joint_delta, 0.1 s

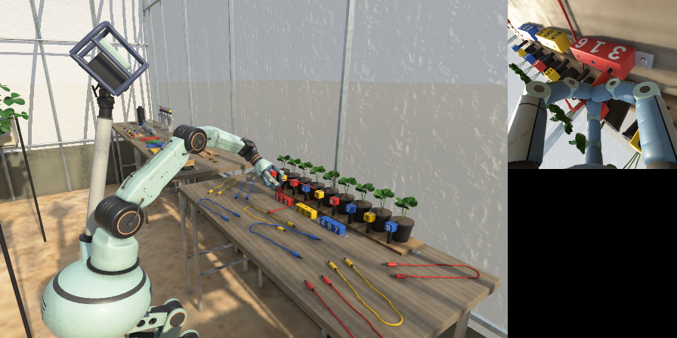R joints -21 37 63 -60 74 -8, 665 37 71, 34 -71 -62, 71 62 -32, 0, tips 0 -8 134, 5 4 131, -8 7 134. Torso joints 68. Base. Camera -121 -1027 561, 50 82 -30, 85 -52 -1

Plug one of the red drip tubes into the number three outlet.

R501503500501499501519t500521482i479487477m525483471 B500500500
